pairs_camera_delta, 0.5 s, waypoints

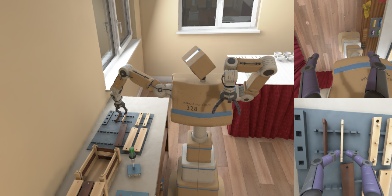R -209 134 2136, 18 70 69, 97 0 -25, 12, tips 0 -15 146, 0 14 147. L 467 83 1452, 6 86 50, -98 -3 17, 126, tips 0 75 146, 0 -74 147. Base. Camera 1271, -6 -86 -50

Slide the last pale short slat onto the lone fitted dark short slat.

R: position x=-1 y=+1 z=-2 rotation rx=+0.2 ry=+0.0 rz=+0.0 grip=+1 thumb thumb_x=+0 thumb_y=+0 thumb_z=+0 index index_x=+0 index_y=+0 index_z=+0 | L: position x=+0 y=+2 z=-2 rotation rx=+0.2 ry=+0.0 rz=+0.0 | base forward=-32 left=+0 turn_left=+0.0
